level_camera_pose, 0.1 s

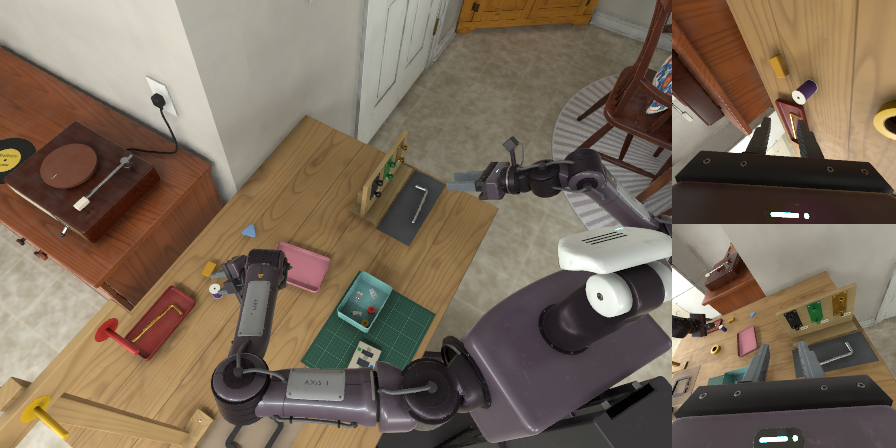R 312 897 636, -78 53 33, 54 31 78, 40. L -291 1077 433, -75 64 15, 39 62 -69, 36. Base. Camera 1932, 1 87 49, 100 -1 0
R578724409422553533554531578040 L427769358425564515539562431036 B500500500

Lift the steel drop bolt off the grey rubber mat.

R579723409422554531558544569040 L441769362428564527539569439036
